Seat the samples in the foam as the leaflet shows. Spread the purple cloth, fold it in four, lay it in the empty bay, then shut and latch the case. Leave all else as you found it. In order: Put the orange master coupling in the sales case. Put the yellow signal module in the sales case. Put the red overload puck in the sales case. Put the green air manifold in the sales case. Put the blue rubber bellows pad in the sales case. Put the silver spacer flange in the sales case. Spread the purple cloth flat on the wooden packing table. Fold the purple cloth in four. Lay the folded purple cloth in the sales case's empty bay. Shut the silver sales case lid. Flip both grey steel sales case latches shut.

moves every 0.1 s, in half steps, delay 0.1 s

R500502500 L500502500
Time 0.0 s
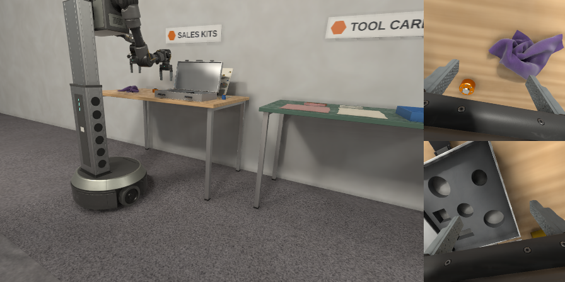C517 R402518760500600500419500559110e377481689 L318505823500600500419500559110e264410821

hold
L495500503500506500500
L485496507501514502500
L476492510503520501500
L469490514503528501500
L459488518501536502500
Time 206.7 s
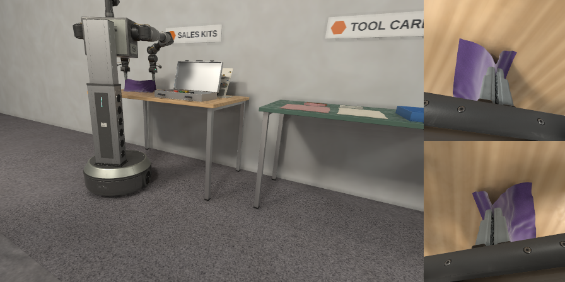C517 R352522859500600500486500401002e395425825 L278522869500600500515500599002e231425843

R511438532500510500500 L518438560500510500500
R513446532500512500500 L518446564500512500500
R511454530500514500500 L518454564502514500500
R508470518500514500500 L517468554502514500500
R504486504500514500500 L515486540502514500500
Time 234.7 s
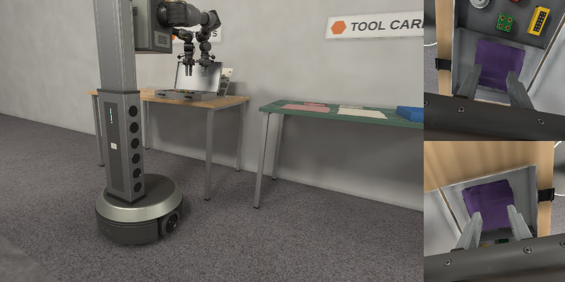C517 R486506714500600500453501412042e496418656 L453506732500600500548500588042e397419714

R490510458505500497460 L511476535513500494500
R483516419513500494460 L521450570525500488500
R482516400516500492460 L525436583530498485500
R480516396516500492460 L529434582532500484500
R477516395514500493500 L526434585531500482500
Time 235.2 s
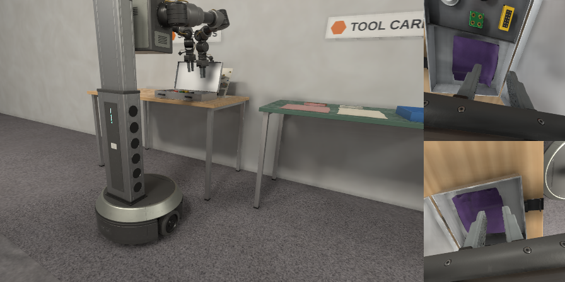C517 R483509698505599509453511412019e510418647 L458496745509598517546481587042e396414715

R476518398514500493500e540498463 L525434590531500482500
R476518398514498493500e523490475 L525434590531500482500
R478518401513498494500e510494488 L528432589531500482500
R485512434507500496500 L527432587532498484500
R494506474 L525438583532498484500
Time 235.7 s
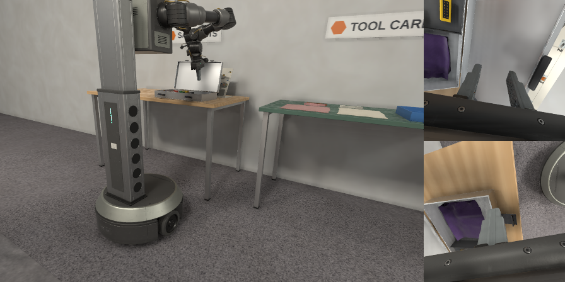C517 R477513671512597523455525415000e519418639 L465477769523587544541451577042e393407714

L525462573525500488500
L520492559516500492500
L519520544
L518536536504500498500
L517546530
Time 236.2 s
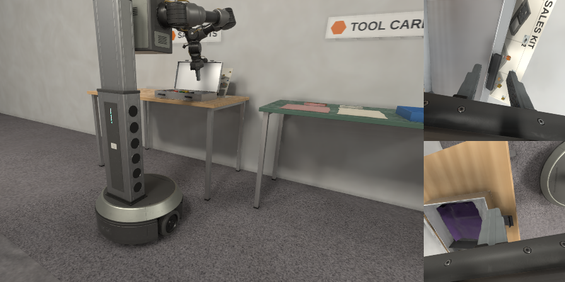C517 R477513670512597522455525415000e519418639 L471472785529577557536436568042e398411712

L514548529e557580458
L503540510499498498500e521542483
L497514484500500500500e468486529
L487498473e442462546
L482492464502502499500e434464551
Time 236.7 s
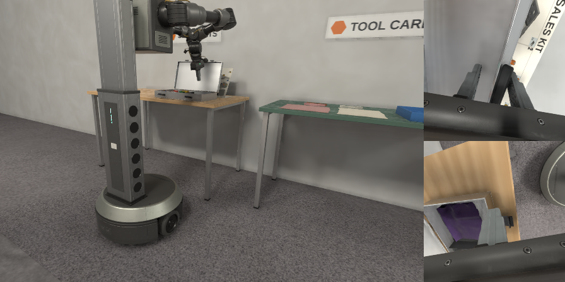C517 R477513670512597522454525415000e519418639 L472480787530577557536436568042e404423709

L476494452
L470494439
L466496430
L461500426
L461504426
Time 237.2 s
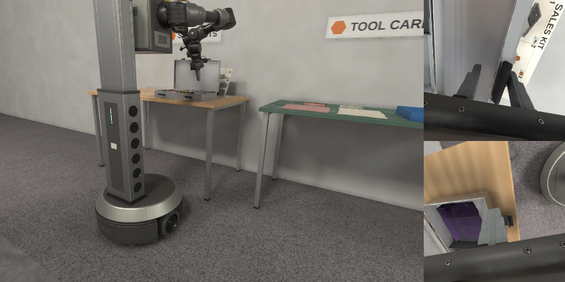C517 R477513670512597522455525415000e519418639 L465477773531575558535434567043e386413720

L467508438
L481508467
hold
hold
hold
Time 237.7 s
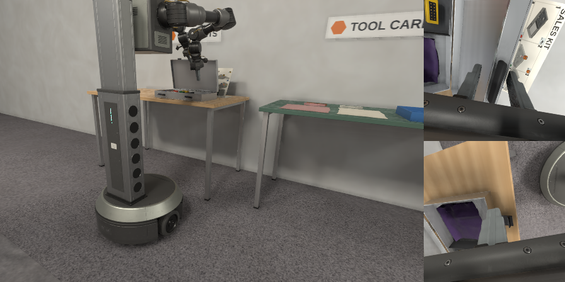C517 R477513670512597522454525415000e519418639 L459477763530576557536435567042e379410724

L499504498
hold
L499504498
hold
L500504500
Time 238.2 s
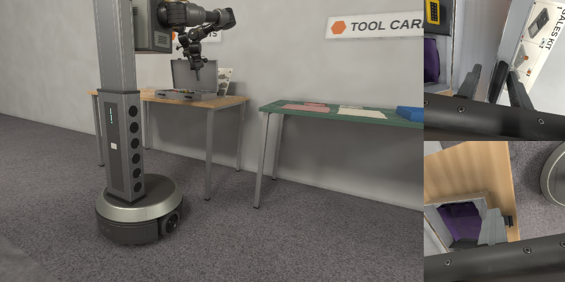C517 R477513670512597522455525415000e519418639 L459477763530576557536435567042e379411724

hold
hold
R500502500502500499500 L484506468e490490503
R502504499 L468510435500500500522e482484504
L461510421e484484503
L460510419500500500540e493468495
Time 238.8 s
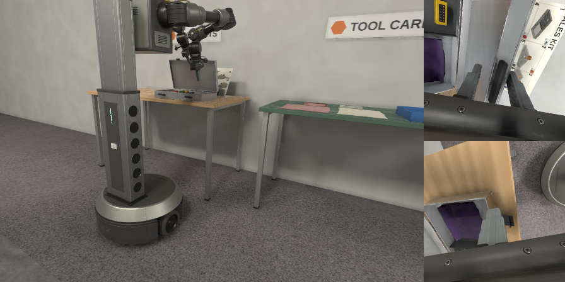C517 R477513671512597523455526415000e519419639 L456478757530576557536435567042e377409724

L460522419498500501536e504454485
L458538420498500501500e514456480
L460554424e526476480
L463564429e535504485
L466576436
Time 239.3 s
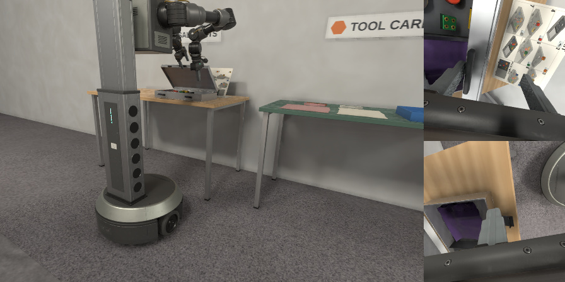C517 R477513670512597523455526415000e519419639 L445486736531576557536435567090e379401721

L470582443
L473588451e548546485
L477586458e550540480
L481582467e541550484
L487578473e532558489
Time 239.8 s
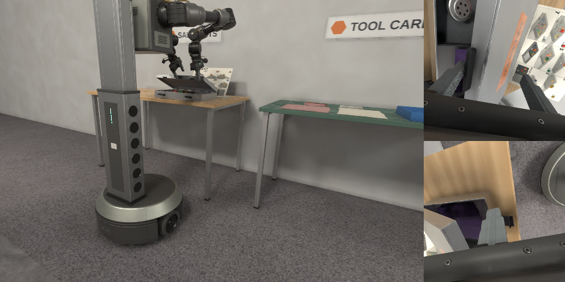C517 R477513670512597523455526415000e519419639 L437508721530576557536436568090e391412718

L490572480
L492564488e510562502
L494554492e500556504
L496542496
L498528496
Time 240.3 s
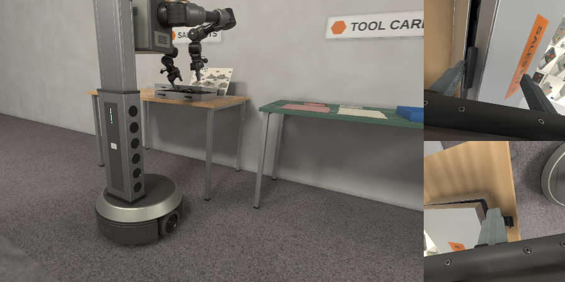C517 R477513670512597523455526415000e519419639 L435526717530577557536436568090e395429716

L499516498
L499512498
L500510500
L500510500
L500512500
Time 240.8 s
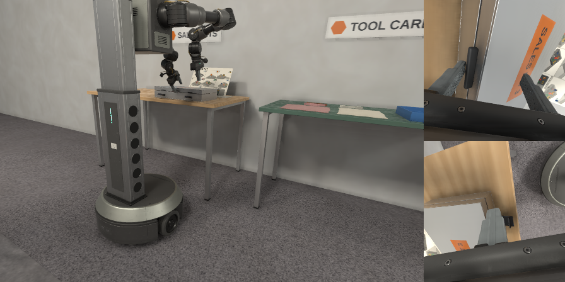C517 R477513670512597523455526415000e519419639 L435531716530577557536436568090e395433716

L500512500
L499512498
L499508498
hold
hold
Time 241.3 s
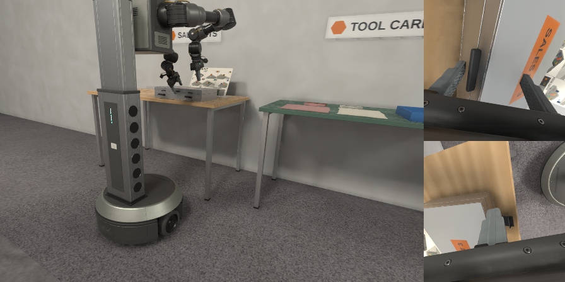C517 R477513670512597523455526415000e519419639 L435533716530577557536436568090e395436716

L500502500
hold
L501502502
R501502502
hold
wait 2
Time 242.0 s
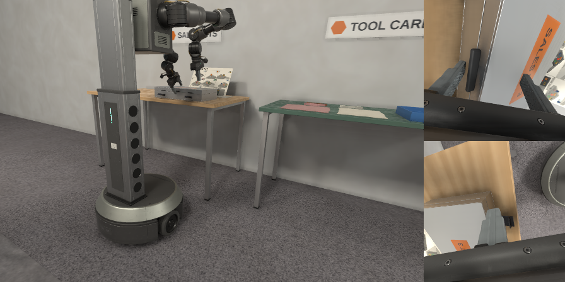C517 R477513671512597523455526415000e520419639 L435533716530577557536436568090e395436716

R472520507510500493500e456496542 L488490484
R445536516519502488500e413504576 L472480469498500501460
R431540518521500488500e399522581 L443482470495500503460e503478496
R433538518518500491500e399518570 L412492479491500504460e496466504
R439536517514500493500e391512563 L394496483487500506460e475464517
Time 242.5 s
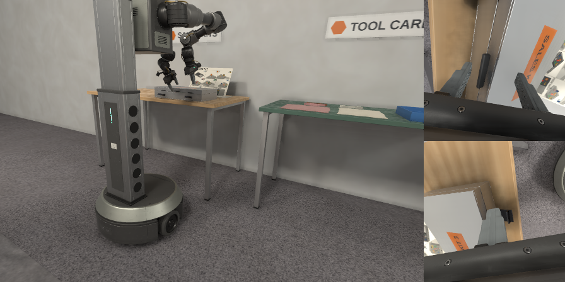C517 R466520674519592534457539419000e506421651 L426529711529578555537438569064e396433715

R442538513513500494500e392520553 L387500484485500510460
R446540513511500495500e407536541 L391506487487500509460
R453546512509500496500 L402518490488500508466
R468558507504500496500 L429542497491500504500e417548541
R482570504504500498500 L457562503e406574535
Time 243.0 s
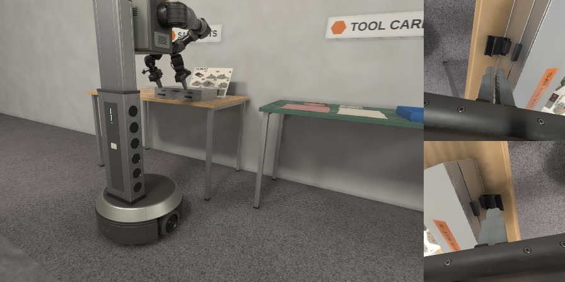C517 R452531677524587543459549423000e480429664 L399531708524586545541449575000e385430723

R492576506e501578493 L475576508e392592531
R499574507 L486574512e379594522
R506564513 L497564517e381582512
R510548520e527542482 L505548524500500500500e402558504
R508510516e526514489 L507510519e450516502
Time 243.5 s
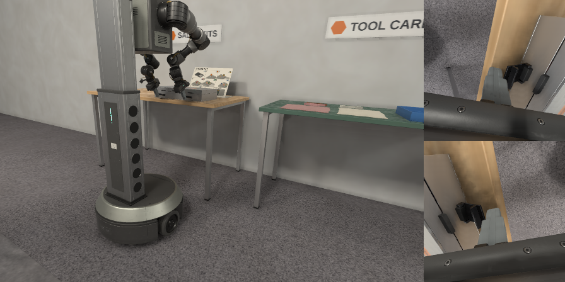C517 R451549680524587544459550424000e479447662 L394549711523587544541450576000e357452730

R509478509 L508476512e487484504
R507460505 L510458506e510466506
R508460507 L509460509
R510464515 L512464514
R511470523 L513470522
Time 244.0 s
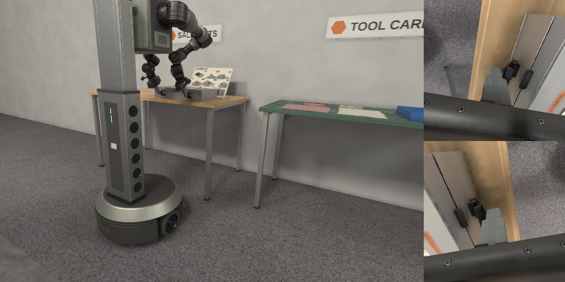C517 R453542683524587544459550424000e483444661 L396542714524587544541450576000e352450731

R512476525 L515476526
R512484525 L514482524
R511490522 L512490521
R508496516 L508496516
R504500509
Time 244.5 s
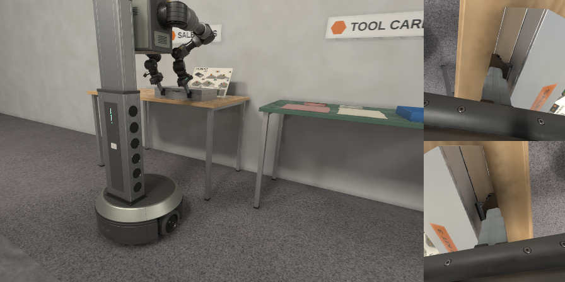C517 R456537689524587544459550424000e487438661 L399536720524587544541450576000e350444733

L501502502
hold
hold
L500502500
R501500497500500500540 L499498498500500500540
R494482483498500501540 L491482482498500501540
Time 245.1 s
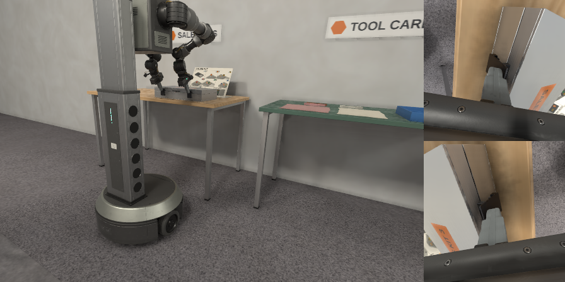C517 R457536689524587544459550424000e488438661 L399536721524587544541450576000e349444733

R487460469496500502540 L484462468496500502540
R494438470491500504540 L481440476491500504540
R505424479486500507540e530420488 L481424489487500509540e492410506
R512416488480500510540e534394479 L484414499481500512540
R510414488478500511540e531384472 L484412503479500512540
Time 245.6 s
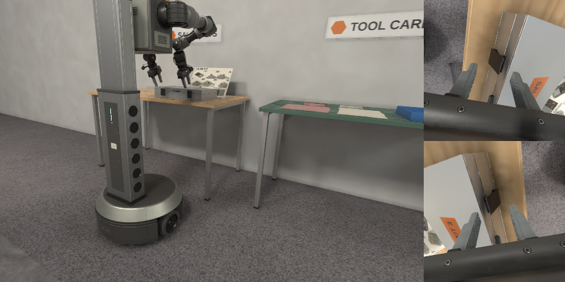C517 R456522683520591537457542420055e490427660 L395522716520591537543458580062e351432733

R510410488478500511540e538398464 L484410503478500511540
R508418489480500510533e539420461 L485416501480500510500
R505448493488500508500 L491448500487500506500
L497482499
R503502501498500501500
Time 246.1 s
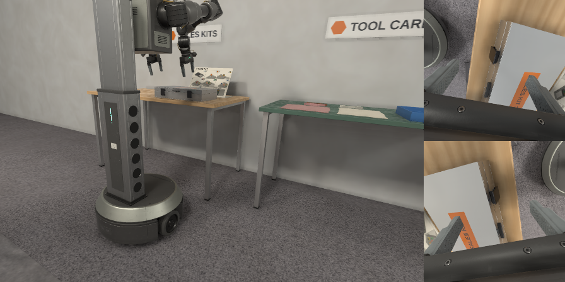C517 R458503681513596524454527415110e498404652 L392503716513596523546473585110e339410732

hold
hold
hold
hold
hold
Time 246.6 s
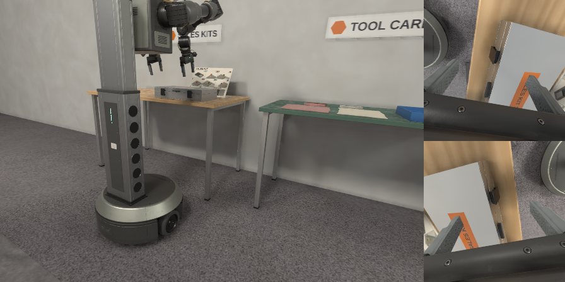C517 R458503681513596523454526415110e499404652 L392503717513596523546474585110e339410732

L501502502
hold
hold
hold
hold
hold
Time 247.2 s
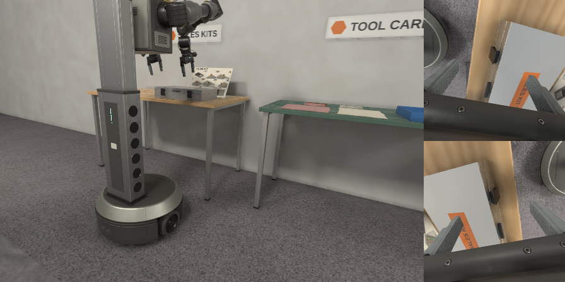C517 R458503681513596523454526415110e499404652 L392503717513596523546474585110e339410732

hold
hold
hold
hold
hold
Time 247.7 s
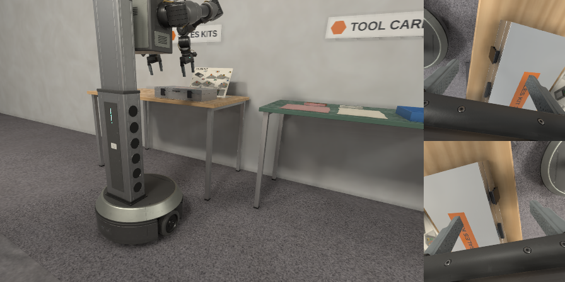C517 R458503681513596523454526415110e499404652 L392503717513596523546474585110e339410732

done
